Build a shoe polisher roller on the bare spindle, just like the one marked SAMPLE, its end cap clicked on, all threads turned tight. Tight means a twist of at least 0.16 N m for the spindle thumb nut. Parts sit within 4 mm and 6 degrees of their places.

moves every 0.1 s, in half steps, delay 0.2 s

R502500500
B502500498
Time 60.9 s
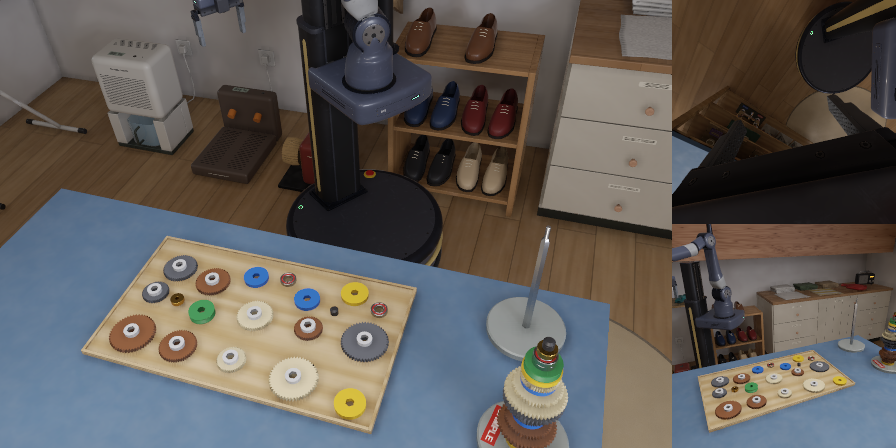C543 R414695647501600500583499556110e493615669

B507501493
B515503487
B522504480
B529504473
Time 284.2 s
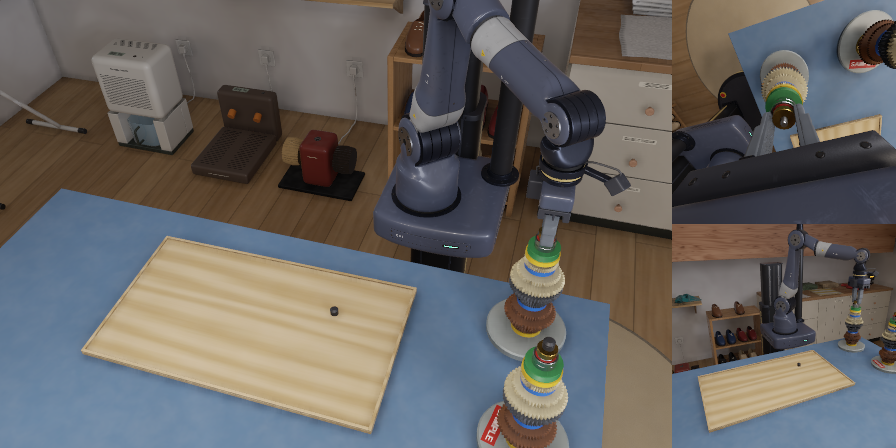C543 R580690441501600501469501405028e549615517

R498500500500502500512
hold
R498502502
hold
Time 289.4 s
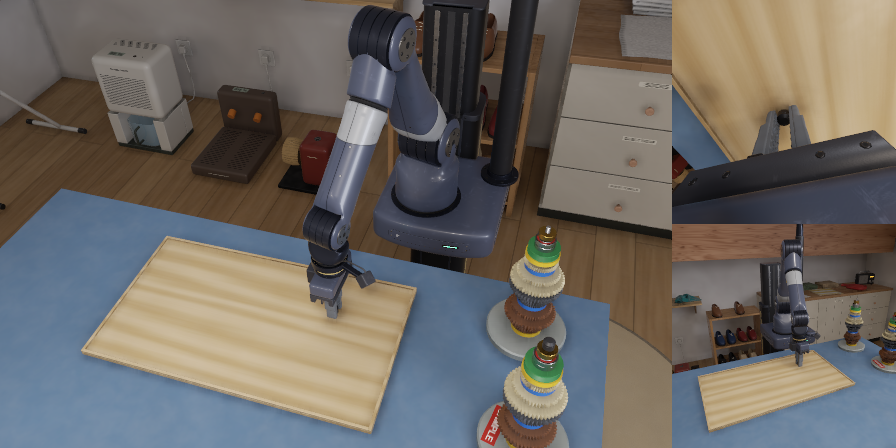C543 R487751455500600500466500406016e514626496

R568408492
R582416492
R588418490
R587420489
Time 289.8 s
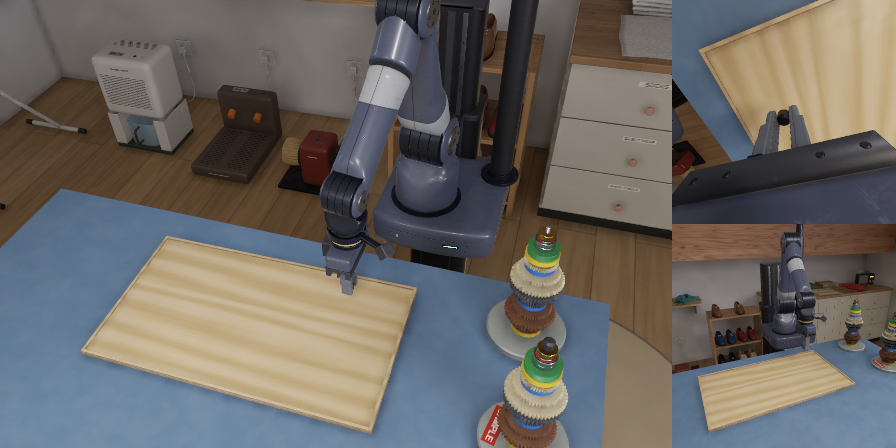C543 R498730453500600500466500406016e526618509

R589420488
R589422488
R591426488
R595430487
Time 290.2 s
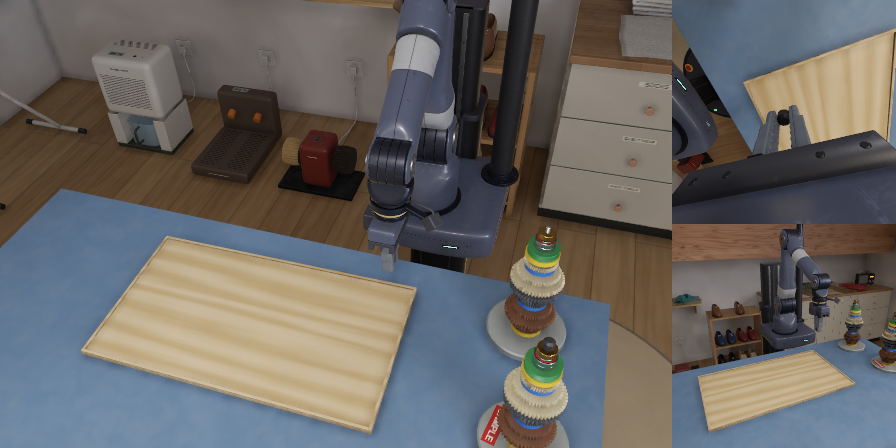C543 R517712451499600500466500406016e536614521

R600434488
R603440488
R605448485
R607452485
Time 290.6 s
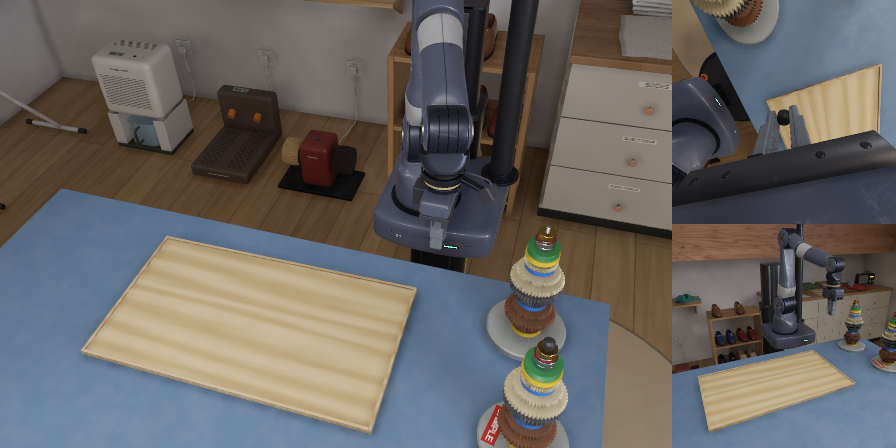C543 R539696448499600500466500406016e540613528

R611456484
R611458484
R599464486
R581470490500500498500
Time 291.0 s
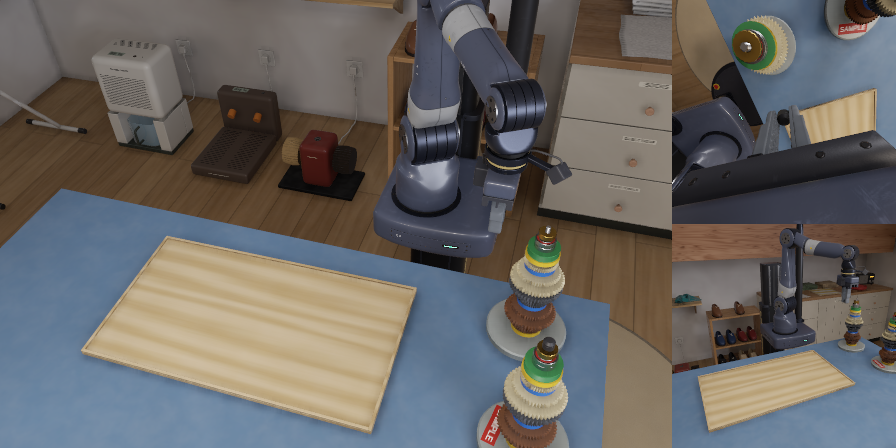C543 R562686444499600500466500406016e543613526

R552482493
R522494496
hold
hold
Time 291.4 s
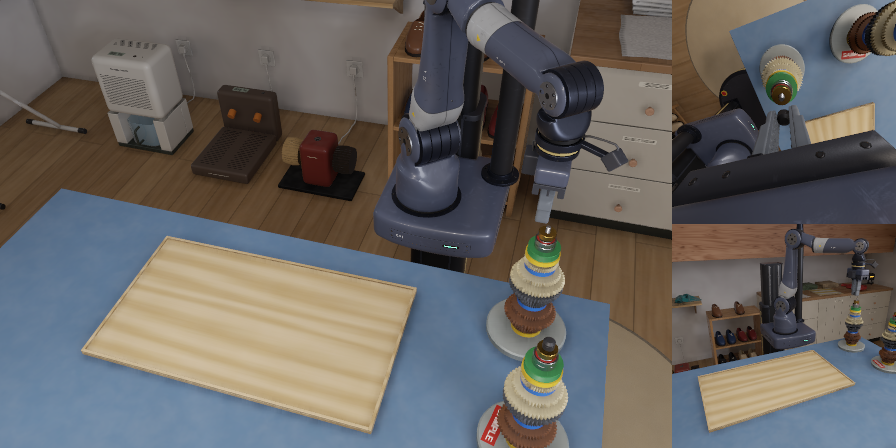C543 R578680442499600500466500406016e547614521

hold
hold
hold
R498502500
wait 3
R506510499
R513518496
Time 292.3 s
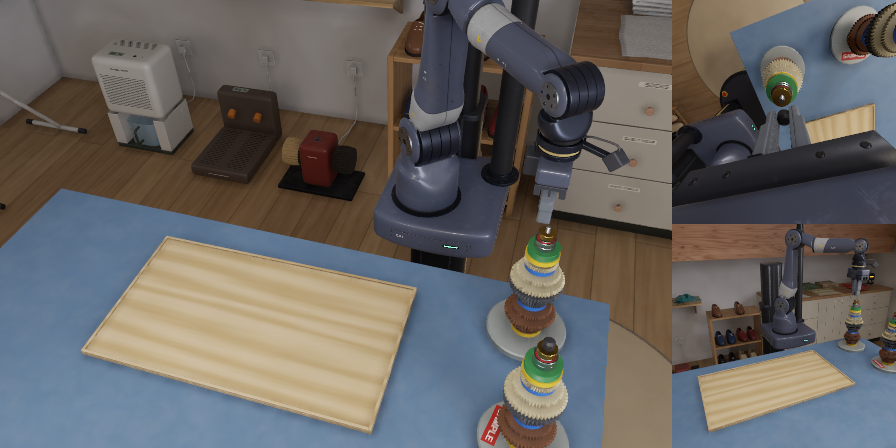C543 R578680442500600500466500406016e547614521

R511522496
R506518499500500498500
R500512502
hold
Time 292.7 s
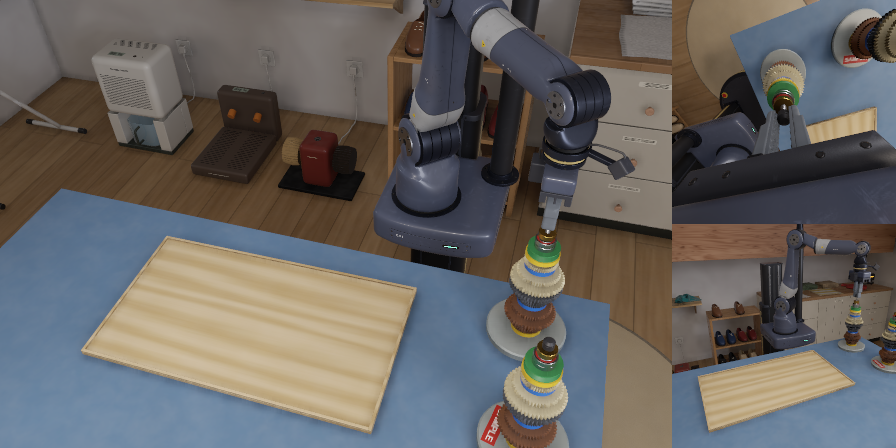C543 R580683441500600500466500406016e548614519

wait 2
R498502500
R498504500
R498508500
R498512500
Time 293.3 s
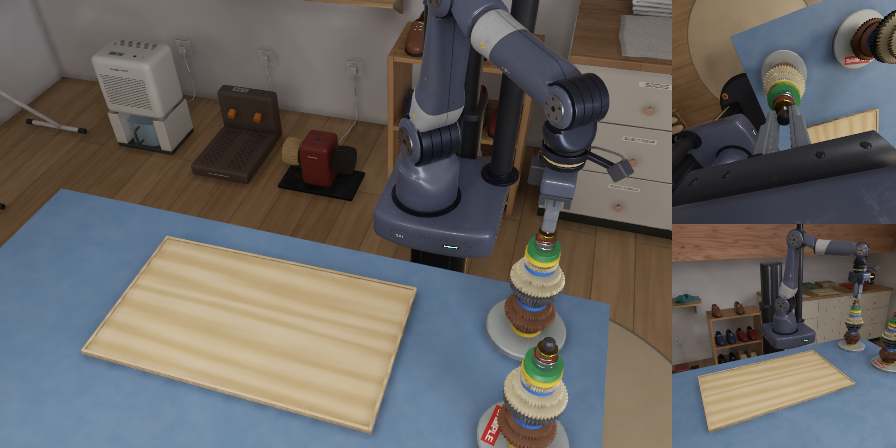C543 R580684441500600500466500406016e548614519

hold
hold
hold
R498508502
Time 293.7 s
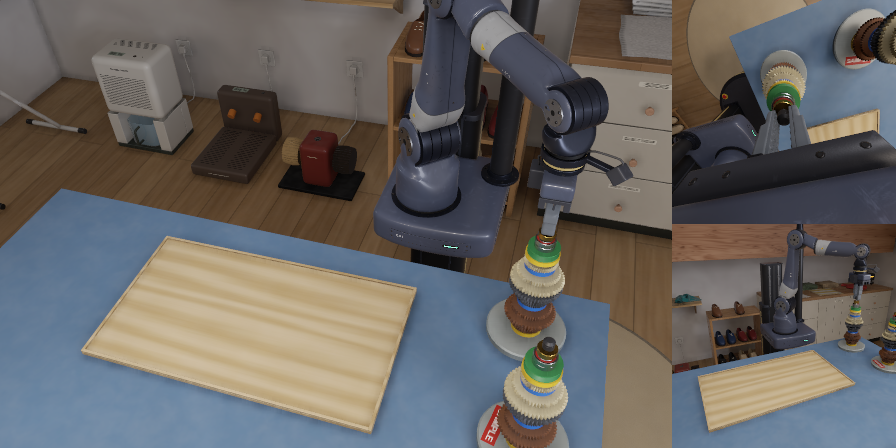C543 R580685441500600500466500406016e548614518

R498514502
R498516500
R498516500
hold
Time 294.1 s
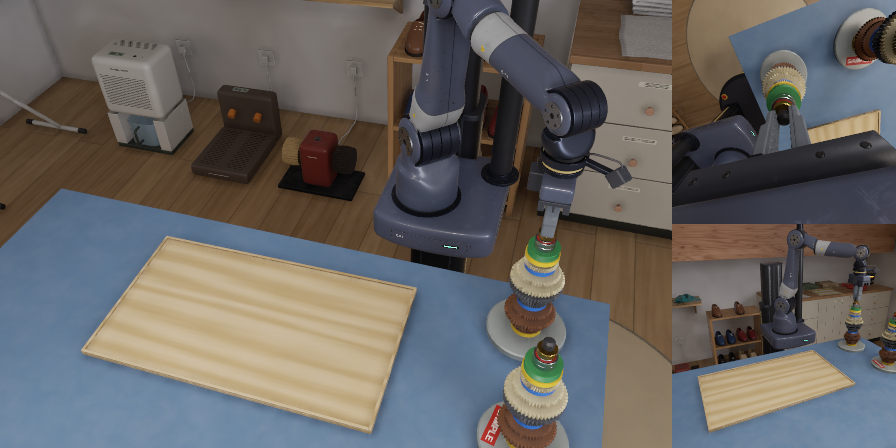C543 R580687441500600500466500406016e548614518

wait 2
R496510501
R496506501
R498500502500500500500
R498496502
hold
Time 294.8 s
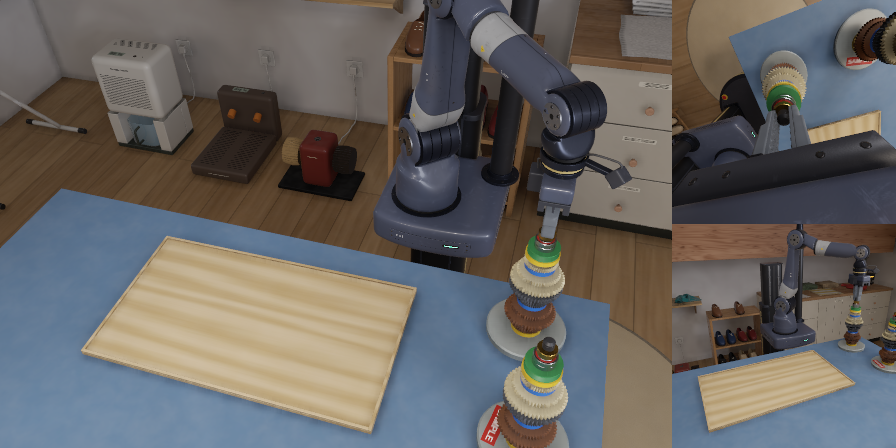C543 R580687441501600500466500406016e548614518

hold
R498496502500500498518
hold
hold
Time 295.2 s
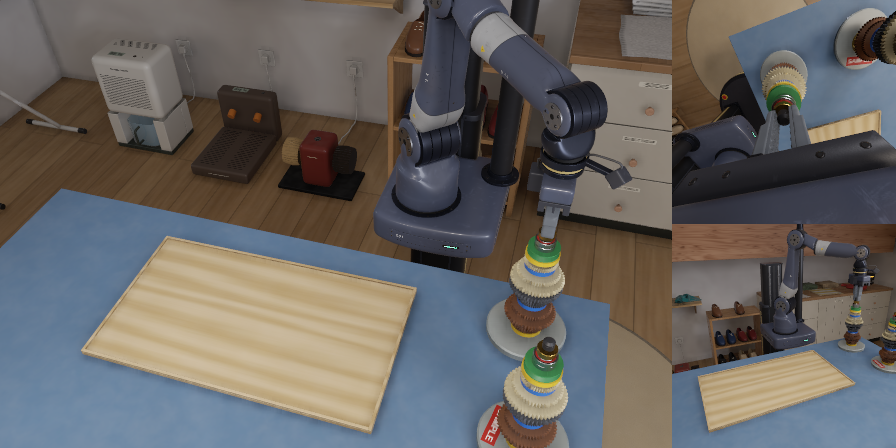C543 R580687441501600500466500406017e548614518

R498502500
R497482505
R494446511500500502500
R487422531500500502536
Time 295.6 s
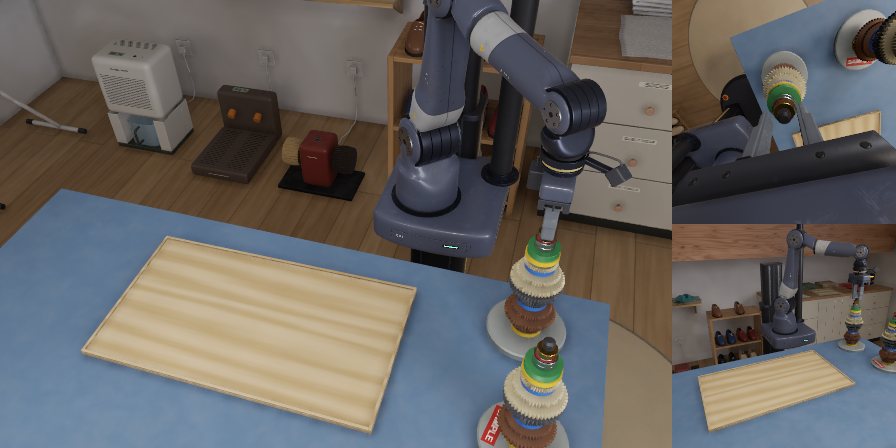C543 R580686441501600500466500406034e548614519

R479418563
R475428576
R477446567
R485468543
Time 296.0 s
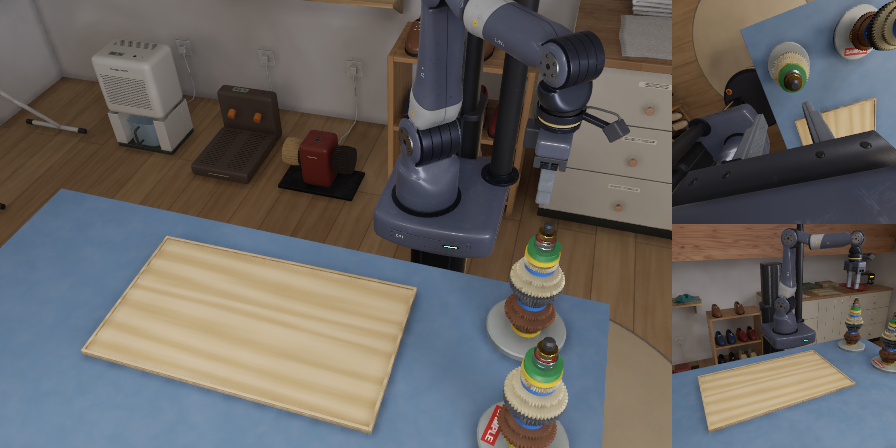C543 R577669450500600500466500406054e545613527

R493488519
hold
hold
hold
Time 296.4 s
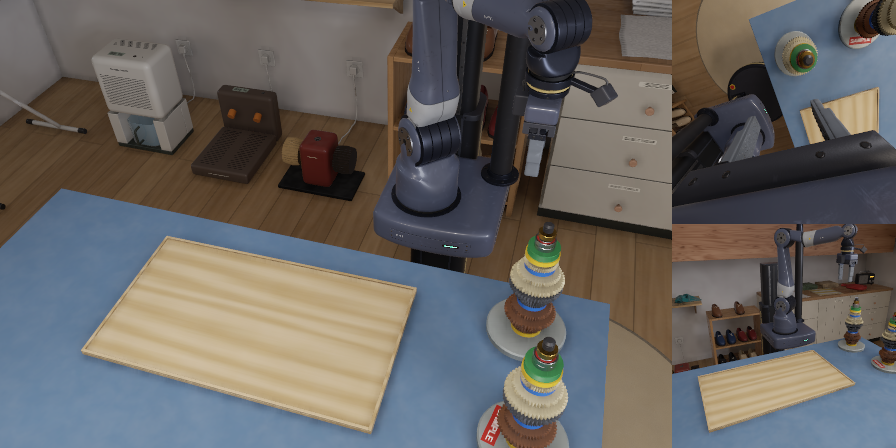C543 R575663458500600500466500406070e541612536

hold
hold
hold
hold
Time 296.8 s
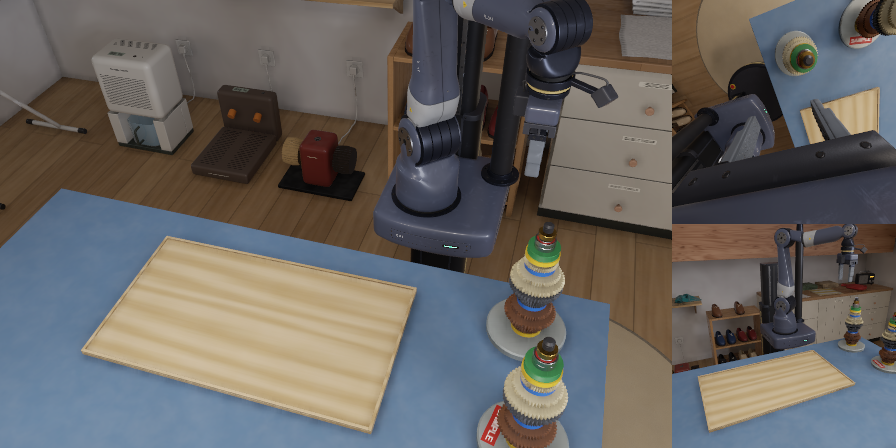C543 R575663458500600500466500406070e541612535

hold
hold
hold
hold
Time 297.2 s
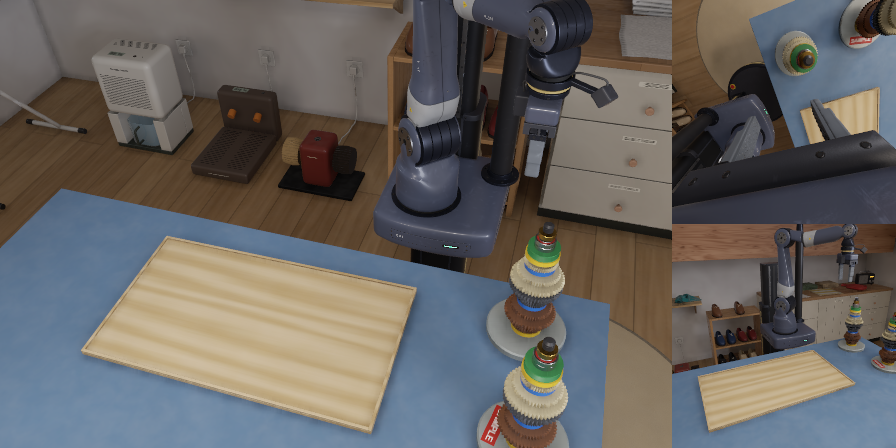C543 R575663458500600500466500406070e541612535

done
